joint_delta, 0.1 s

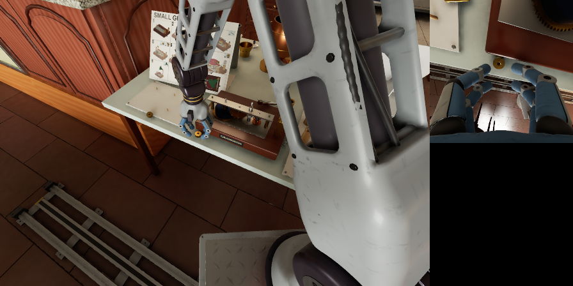R joints -27 37 112 0 32 132, 763 232 38, -1 -1 -100, -26 -97 1, 35, tips 18 -26 146, 18 25 146, -18 26 146, -18 -26 146. Torso joints 339. Base. Head -3 53. Camera 309 187 554, 61 -3 -79, -4 -100 0

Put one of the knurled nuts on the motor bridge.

R500506503508489487501t500500500i500501500m500500500r500500500 B500500500
